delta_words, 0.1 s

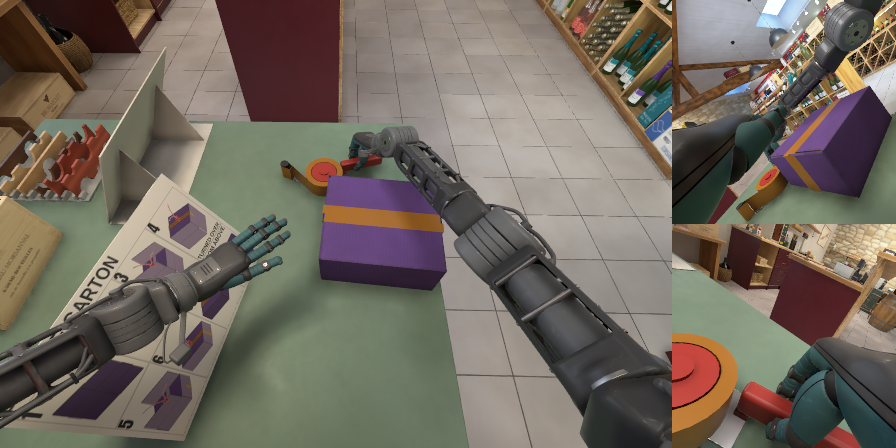R 57 676 648, -24 97 4, -30 -12 95, 15, tips 16 24 124, 22 55 126, 4 54 125, -13 54 122. L -150 544 235, 35 86 38, -62 51 -59, 28, tips 56 -104 75, 26 -141 100, 4 -153 102, -18 -145 97. Base. Head -25 58. Camera 708, 0 85 53, 100 0 0

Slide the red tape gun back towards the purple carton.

R left 15 down 1 tipaway 1 ccw 1 close 15t503543481i498476487m501488494r501494497 L right 0 open 1t500500501i500497496m500500500r500500499 B500500500
